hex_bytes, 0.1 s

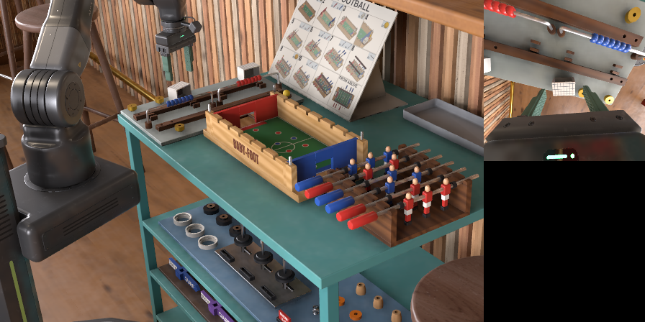R -228 800 2100, 0 100 0, -62 0 -78, 73. Base. Camera 897, -3 46 89, 100 7 0

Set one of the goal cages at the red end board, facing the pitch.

7E27F584B800800800573800800800
